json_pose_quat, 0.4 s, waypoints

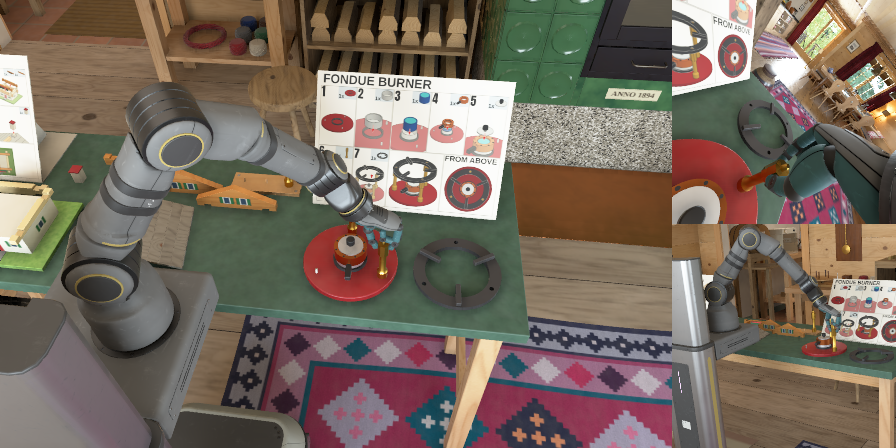R 295 -392 110, 0 0 -100, 1 -100 0, 8, tips 13 24 104, 13 54 105, 6 37 55. Base. Camera -402 -422 936, 66 12 -74, 14 -99 -3
{"arm": {"position": [0.295, -0.392, 0.110], "rotation": [0.000, -1.000, -0.005, 0.002], "gripper": 0.008, "thumb": [0.013, 0.024, 0.104], "index": [0.013, 0.054, 0.105], "middle": [0.006, 0.037, 0.055]}, "base": [0.000, 0.000, 0.000]}

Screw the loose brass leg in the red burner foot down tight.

{"arm": {"rotation": [0.000, -0.956, 0.293, 0.001], "gripper": 0.000, "thumb": [0.013, 0.034, 0.101], "index": [0.015, 0.043, 0.101], "middle": [0.006, 0.037, 0.053]}}
